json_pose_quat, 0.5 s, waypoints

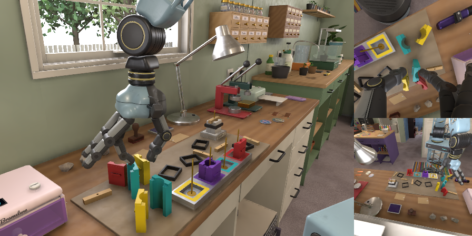R 574 306 132, 0 5 -100, 1 100 5, 30, tips 0 -28 176, 30 125 156, 0 25 178, -30 121 160. Camera 32 463 415, 86 -40 -32, -42 -91 1
{"arm": {"position": [0.574, 0.306, 0.132], "rotation": [0.001, -0.005, -1.000, -0.024], "gripper": 0.030, "thumb": [0.000, -0.028, 0.176], "index": [0.030, 0.125, 0.156], "middle": [0.000, 0.025, 0.178], "ring": [-0.030, 0.121, 0.160]}}

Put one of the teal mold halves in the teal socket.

{"arm": {"position": [0.581, 0.323, 0.117], "rotation": [-0.003, -0.030, -0.999, -0.023], "ring": [-0.030, 0.126, 0.156]}}
